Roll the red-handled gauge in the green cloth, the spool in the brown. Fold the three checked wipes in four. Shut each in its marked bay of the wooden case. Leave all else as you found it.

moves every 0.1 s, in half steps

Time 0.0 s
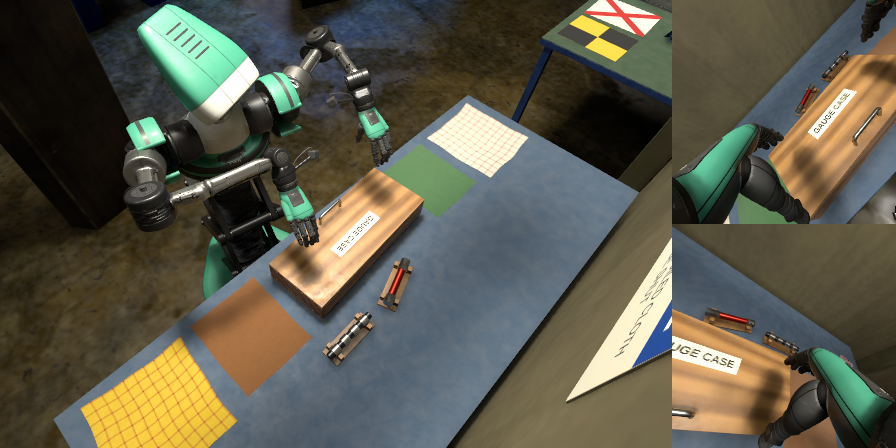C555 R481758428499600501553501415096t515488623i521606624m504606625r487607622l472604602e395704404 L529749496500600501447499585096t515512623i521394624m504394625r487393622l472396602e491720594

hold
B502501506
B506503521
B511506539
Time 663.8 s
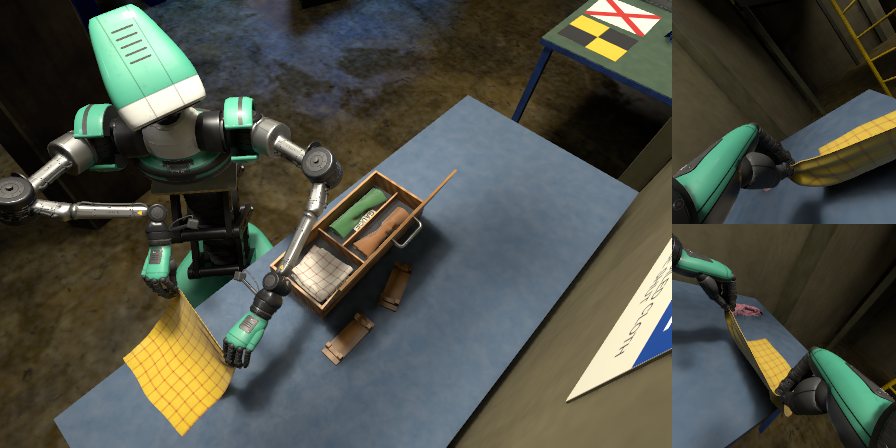C555 R393777385518595474486476404000t508544624i518547624m503555629r488544621l472549609e305715414 L439776338473586458546550573000t516456625i523447626m504452626r487453622l473451609e494719448

hold
hold
hold
hold
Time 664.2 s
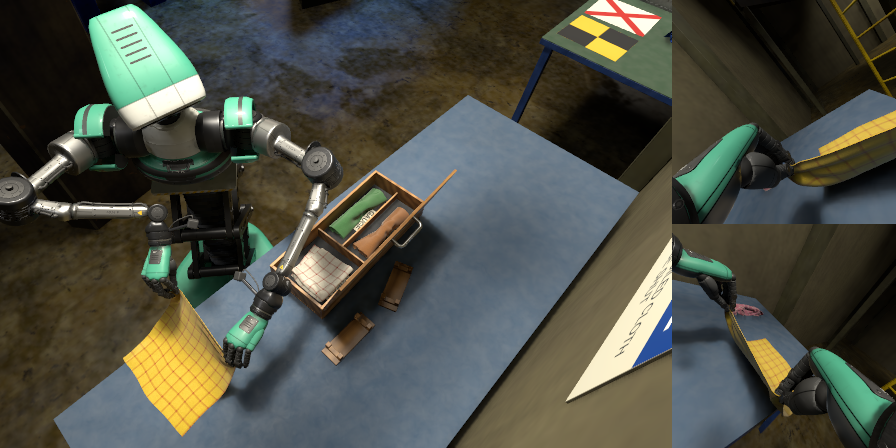C555 R393777385518595474486476404000t508543624i518546624m503555629r488544621l472549609e305715414 L439776338473586458546550573000t516456625i523447626m504452626r487453622l473451609e494719448

hold
hold
hold
hold
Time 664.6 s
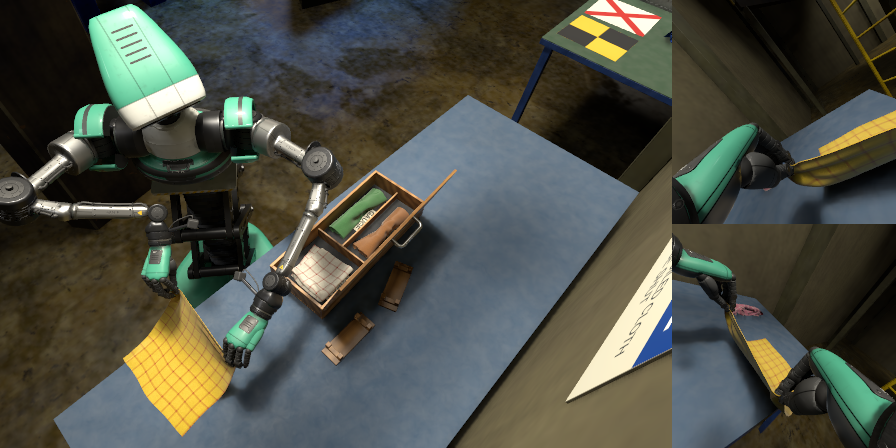C555 R393777385518595474486476404000t508543624i518546624m503555629r488544621l472549609e305715414 L439776338473586458546550573000t516456625i523447626m504452626r487453622l473451609e494719448

hold
hold
hold
hold
hold
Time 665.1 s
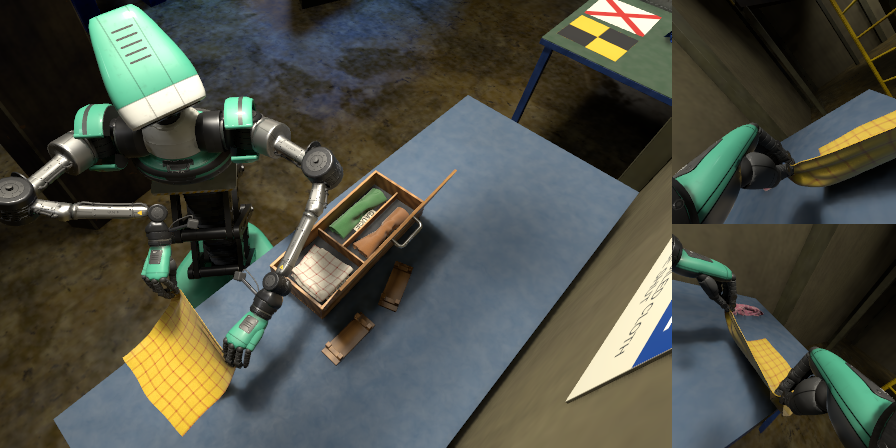C555 R393777385518595474486476404000t507543624i518545624m503555629r488544621l472549609e305715414 L439776338473586458546550573000t516456625i523447626m504452626r487453622l473451609e494719448

hold
hold
hold
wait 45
R496500498 L497500497
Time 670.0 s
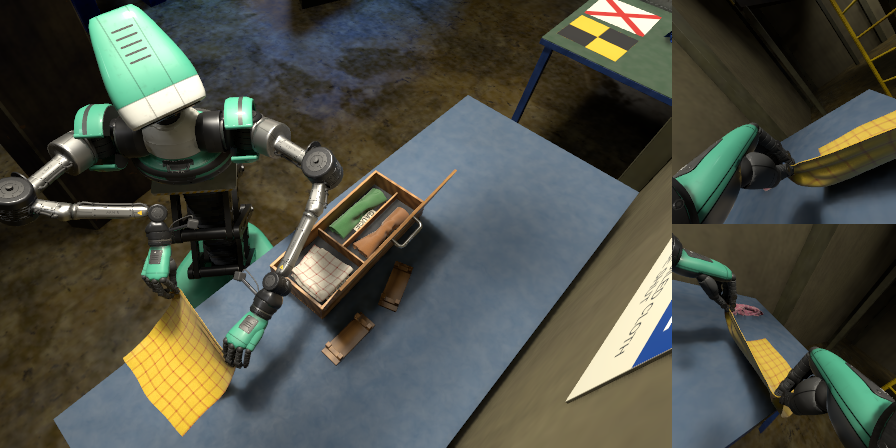C555 R393777384518595474486476404000t507543624i518545623m503556629r488544621l472549609e305715414 L439776338473586458546550573000t516456625i523447626m504452626r487453622l473451609e494719448

R492500493502502499500 L494500492
R484500487503502500500 L486500486
R476502480503502500500 L478502479500498500500
R467506472506504501500 L470506473
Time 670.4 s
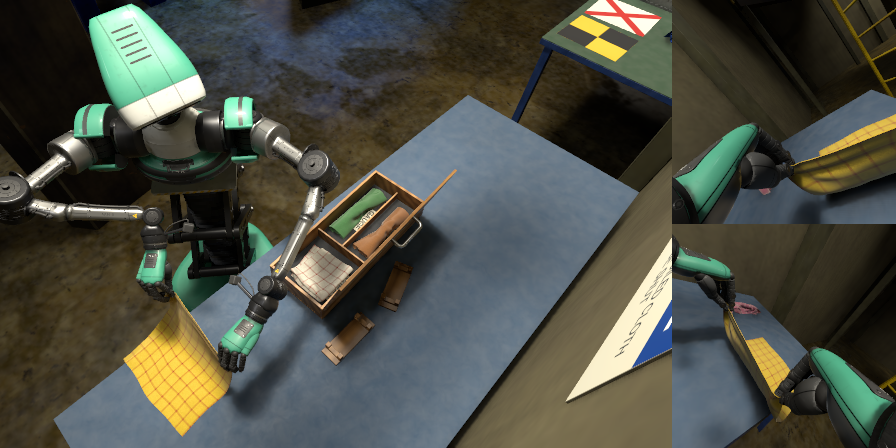C555 R389777381517595475484478404000t507543624i518545623m503556629r488544621l472549609e303716415 L436777335473587458546550574000t516456625i523447626m504452626r487453622l473451609e492719445

R461510465506506501500 L464510468498496501500
R459514461508506501500e467502514 L461514465
R457520460508506501500e467502514 L458518464497496500500
R457526463508506501500e472506513 L460524466497496500500
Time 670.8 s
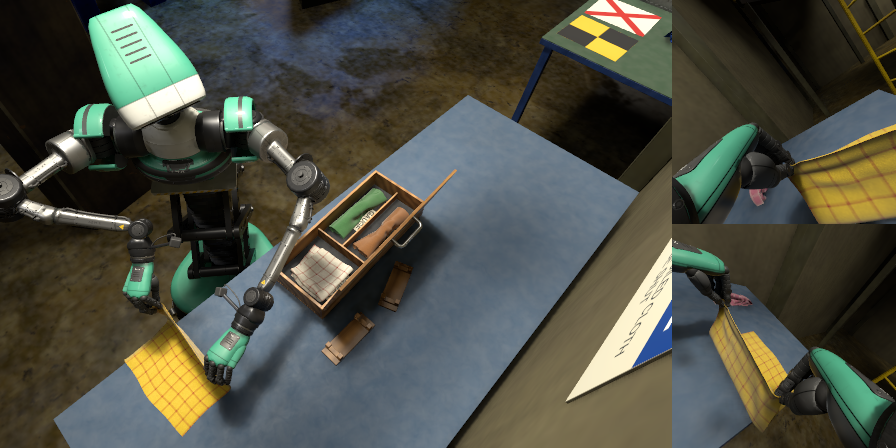C555 R381780373516597480480483403000t507543624i518545623m503556629r488544621l472549609e297717418 L428780328474586456544551574000t516456625i523447626m504452626r487453622l473451609e485722438

R458532464507506502500 L462532466497496503500
R461538465506504501500 L466538468497496503500
R464546465506504501500 L469546471497496500500
R464550465507506499500 L468548470497496500500
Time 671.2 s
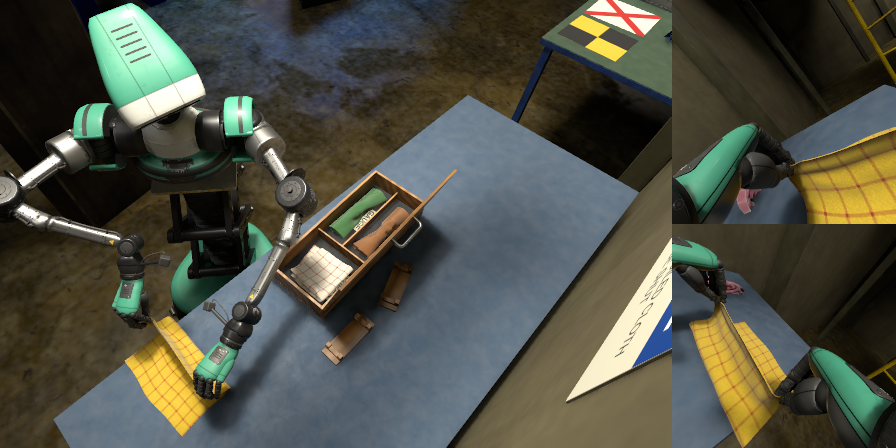C555 R373789366515598484477487403000t507543624i518545623m503556629r488544621l472549609e293720419 L421788321474585454542552574000t516456625i523447626m504452626r487453622l473451609e477730433

R464548465507506499500 L468548470498496501500
R462548466508506501500 L466548471498494501500
R464544468507506502500e502510499 L466542471497494500500
R468542470507506502500 L467540472497494500500
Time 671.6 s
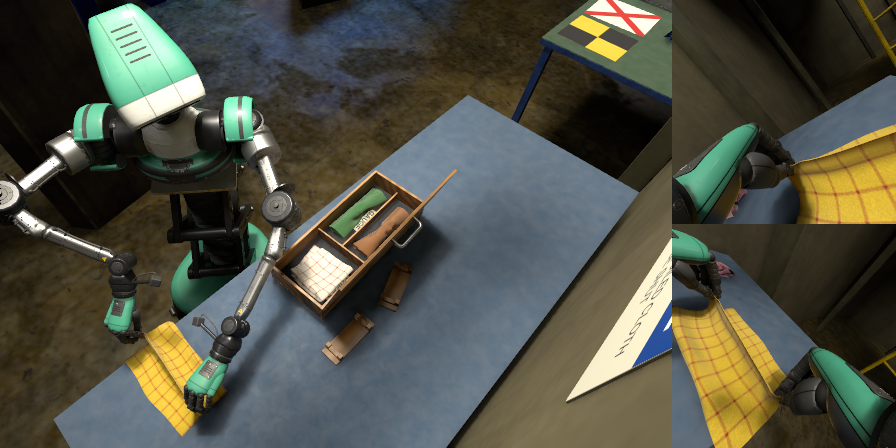C555 R366798359513598489473493404000t507543624i518545623m503556629r488544621l472549609e292724420 L414798315475585453539553575000t516456625i523447626m504452626r487453622l473451609e467741428

R472536471506506501500 L471536474497494500500
R476532476506504501500 L478532479
R479526481504504502500 L482524484498496501500
R486518489 L487516490
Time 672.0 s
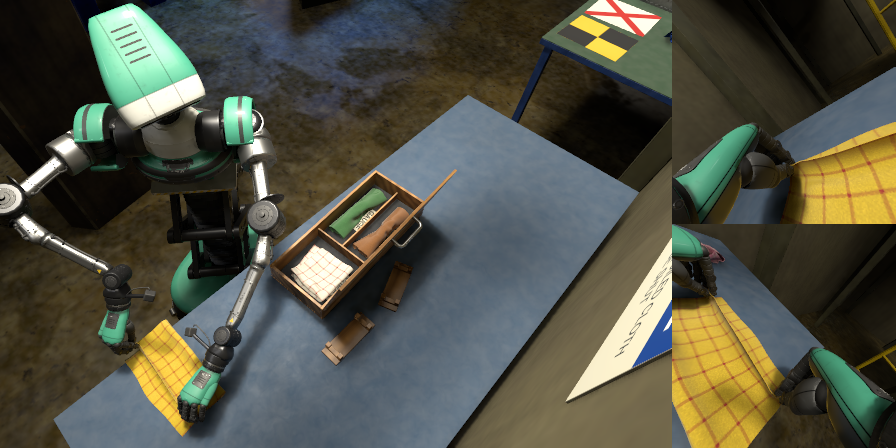C555 R361805355512599492470496405000t507543624i518545623m503556629r488544621l472549609e292726419 L410804310476584452536554576000t516456625i523447626m504452626r487453622l473451609e456748426

R492510493503502500500 L492510493
hold
hold
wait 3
L500496500
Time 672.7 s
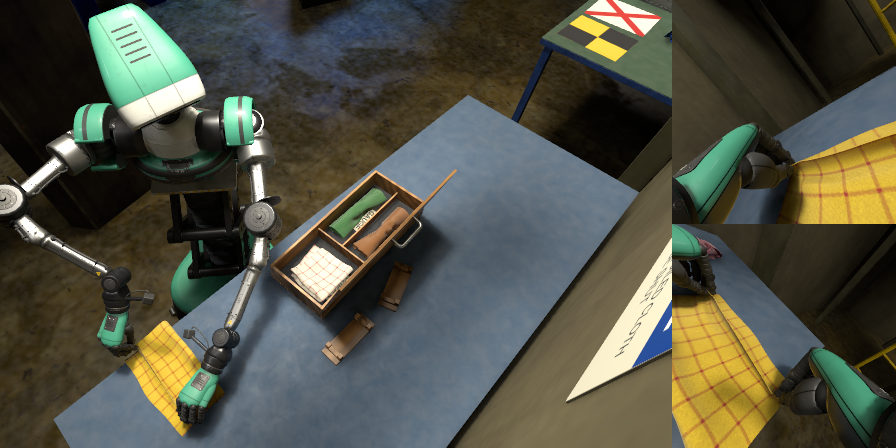C555 R361806354512599493469497405000t507543624i518545623m503556629r488544621l472549609e292727419 L409805310476584451536554576000t516456625i523447626m504452626r487453622l473451609e453750426

hold
hold
hold
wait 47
R497500500 L499500498
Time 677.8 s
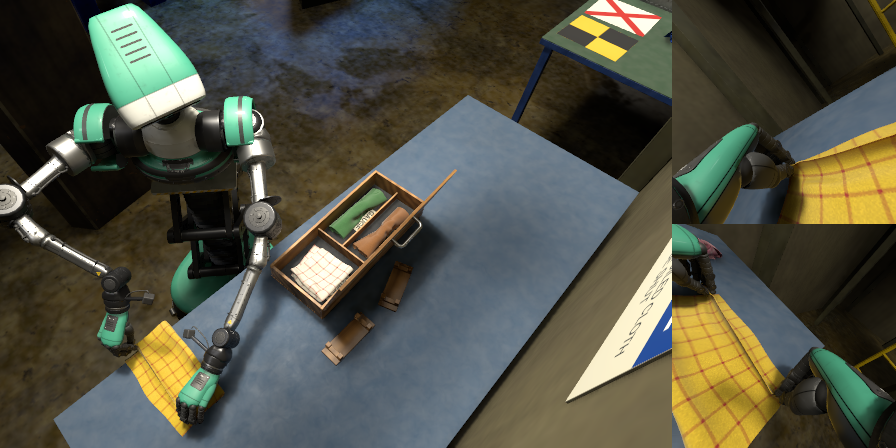C555 R361806354512599493469497405000t507543624i518545623m503556629r488544621l472549609e292727419 L409805310476584451536554576000t516456625i523447626m504452626r487453622l473451609e453750426

R495500497 L497500497
R488502492 L492502493
R486502489 L491502492
R487502490 L492502493
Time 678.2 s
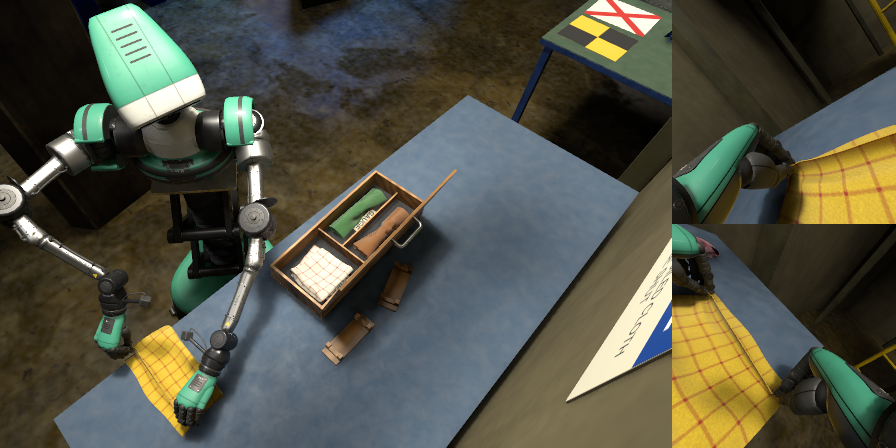C555 R358806352512599493469497405000t507543624i518545623m503556629r488544621l472549609e292727420 L408805308476584451536554576000t516456625i523447626m504452626r487453622l473451609e449750426

R492500493 L496500495
hold
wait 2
Rt510521492
Rt509513495i502498499m501492494r499505501l499504500 Lt500488495i497507497m500501498r500495500l499496500
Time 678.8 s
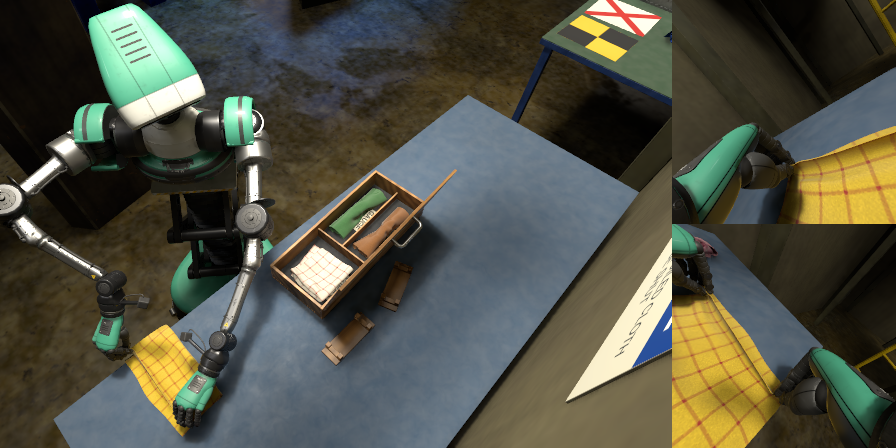C555 R358806352512599493469497405000t507543624i518545623m503556629r488544621l472549609e291727420 L407805308476584451536554576000t516456625i523447626m504452626r487453622l473451609e447751426

Rt509497499i502509501m501502496r499511501l499511501 Lt499504499i498496499m500491499r500487501l499488501
Rt508487501i502515502m501511499r499523503l500518501 Lt499515500i499489499m500486500r499484500l499484500
Rt508485501i502519502m500511498r500517501l501514500 Lt499517500i499488499m500487500r501489500
Rt506485501i502519500r500511500l501507499 Lt499515500m500488500r500492499l501494499
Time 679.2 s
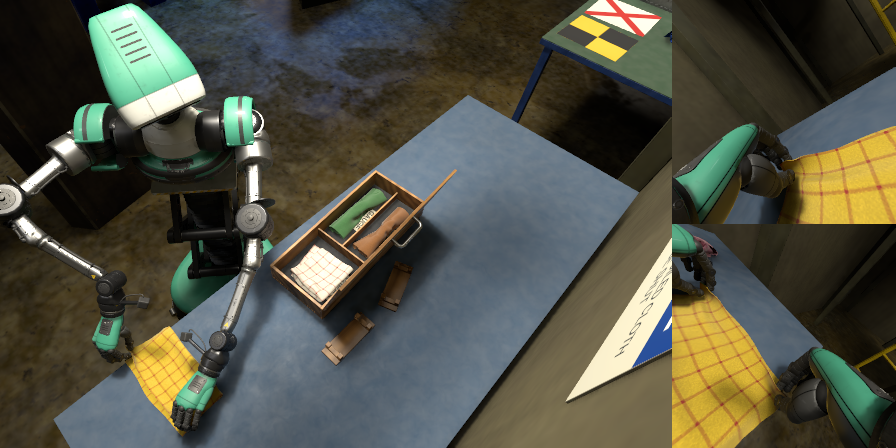C555 R358806352512599493469497405012t514533624i520558625m504564627r487563623l472565610e291727420 L408805308476584451536554576013t515466624i521438625m504440626r487439622l472437610e447751426

Rt501494500i501509500m500502498l501503499 Lt500506500i500496500m500494500l501495500
Rt500499500i500502500 Lt500501500m500497500r500497500
Rm500499500 Li500501500
R499498498 L497498500m500501500
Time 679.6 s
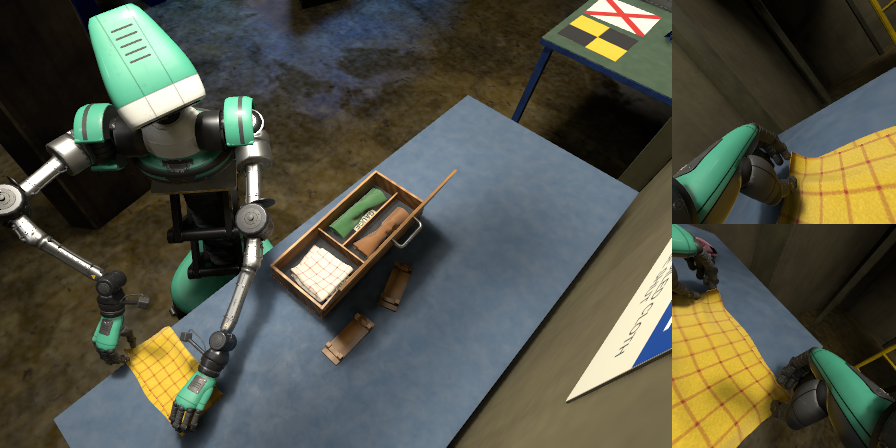C555 R358806352512599493469497405023t516528624i521566626m504566625r487566622l473567609e291727420 L407805308476584451536554576023t515472624i521434625m504434626r488434621l473432610e447751426

L496498498
R496498498 L496498498
R495500497 L496500495
R493500495 L495500497
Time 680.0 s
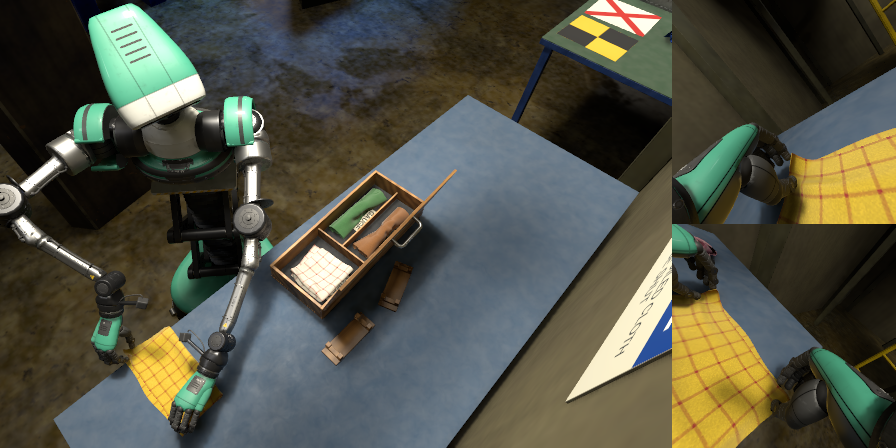C555 R357806351512599493469497405022t516528624i521565626m504566625r487566622l473568609e291727420 L407805307476584451536554576022t515472624i521435625m504435626r488434622l473432610e445751425

R493500495 L493500495
R493498495 L496500495
R496498495 L493500498
R497500497 L496498498e493504501
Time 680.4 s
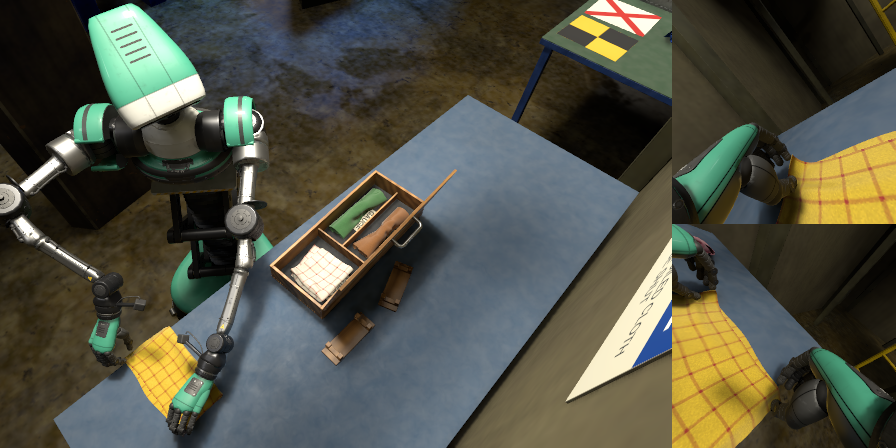C555 R356806350512599493469497405022t516528624i521565626m504566625r487566622l473568609e291727420 L405805306476584451536554576022t515472624i521435625m504435626r488434622l473432610e440751425

R499500498 L497498497e493504501
R497500500e500494500 Le493502501
hold
R500498500
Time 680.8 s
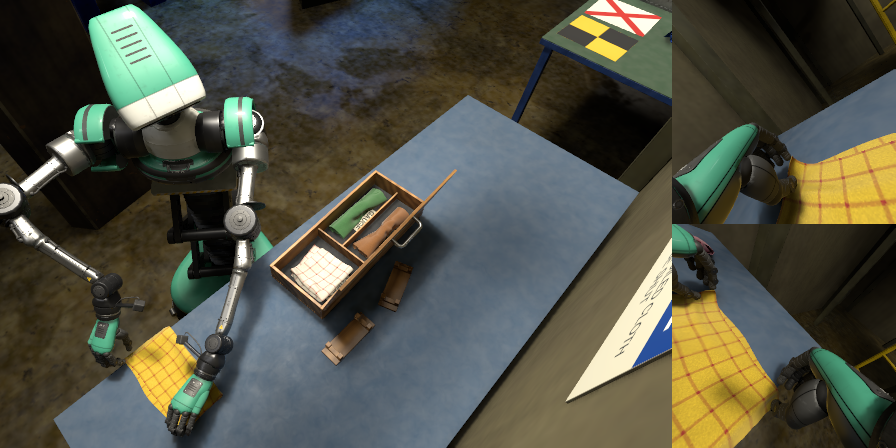C555 R356806350512599493469497405022t516528624i521565626m504566625r487566622l473568609e291727420 L405805306476584451536554576022t515472624i521435625m504435626r488434622l473432610e439752425

hold
hold
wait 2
R496496498 L497496497497498500500
R493492495 L495492497e477498500
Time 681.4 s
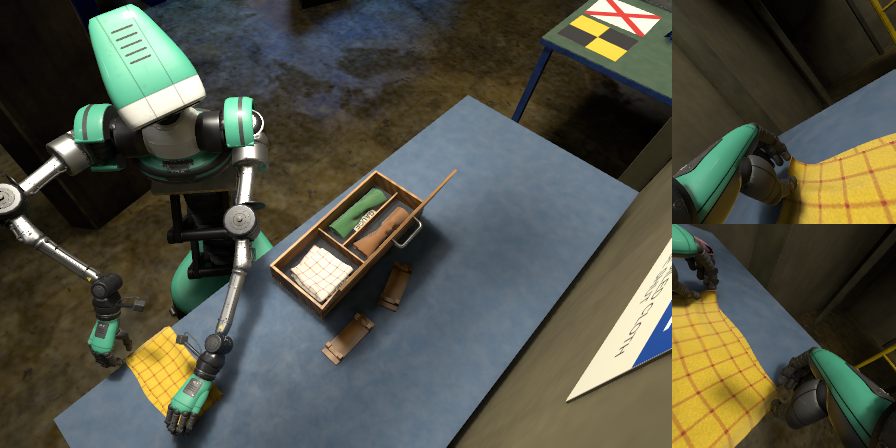C555 R355806350512599493469497405022t516528624i521565626m504566625r487566622l473568609e291727420 L405805305477584451536555576022t515472624i521435625m504435626r488434622l473432610e438752425

R490484490 L489486493497498503500
R484476487 L485476491495496504500e479494499
R483464485 L484464487494496502500e509488495
R485448484 L484448490494496502500e537476491
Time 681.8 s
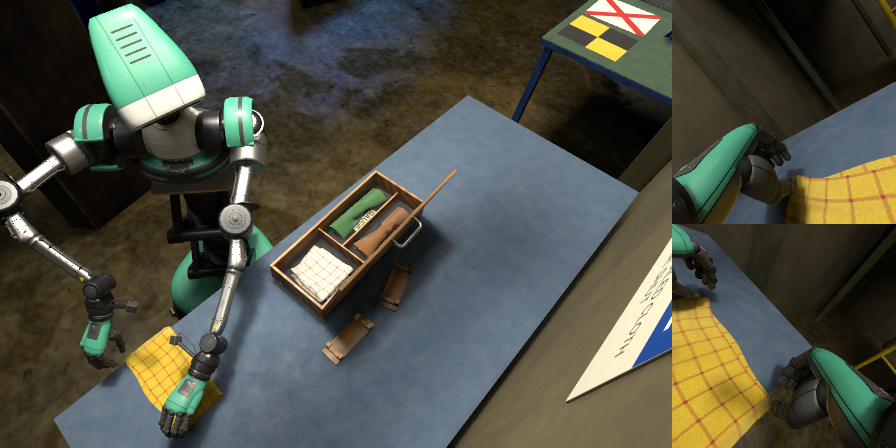C555 R353801347512599493469497405022t516528624i521565626m504566625r487566622l473568609e289725421 L402800303476582447533558574022t515472624i521435625m504435626r488434622l473432610e435750425

R489442493496496501500 L490444498497496500500e566462490
R496438501491494502500 L495436507498496501500
R502442509490492503500 L503442516
R505446509490494503500 L505446522500496500500
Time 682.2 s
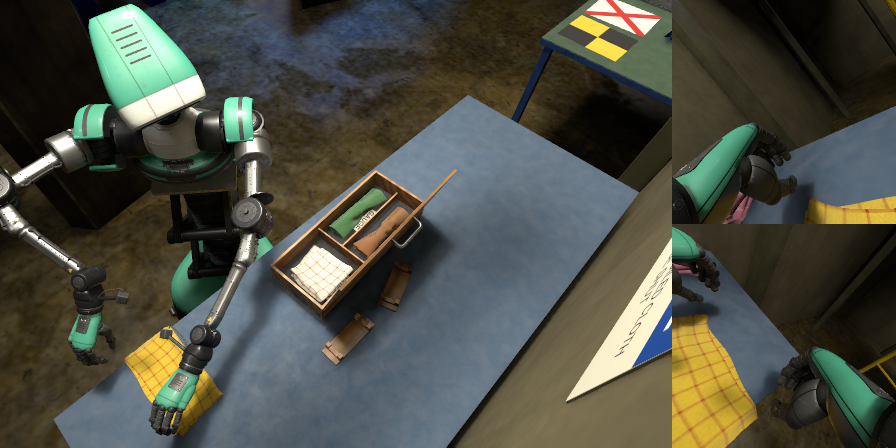C555 R351789346512599488473492404022t516528624i521565626m504566625r487566622l473568609e285721424 L401788304477581446531559575022t515472624i521435625m504435626r488434622l473432610e449740423

R506456511493494503500 L507456525
R504466512494496502500 L507466525500498500500
R505476509496496501500 L507476518
R505486506e500486503 L504486512
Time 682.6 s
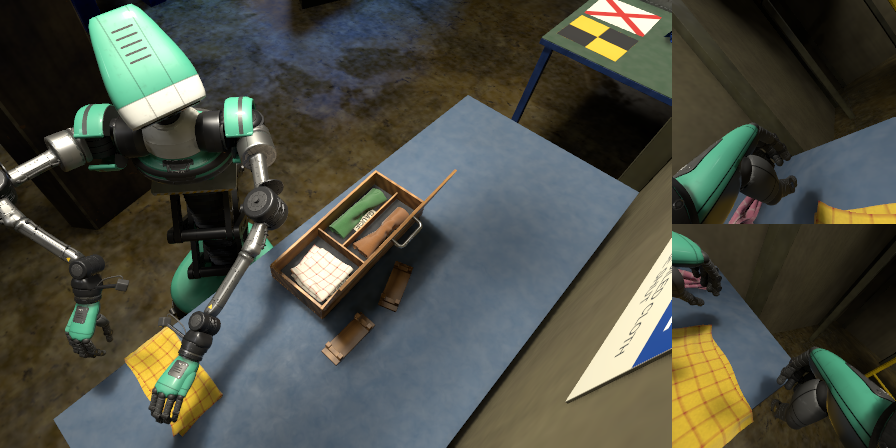C555 R353782348511598484476487404022t516528624i521565626m504566625r487566622l473568609e283719426 L402781309479581445529559575022t515472624i521435625m504435626r488434622l473432610e458731424

R503492503e503488500
Re498498501
L500498500
hold
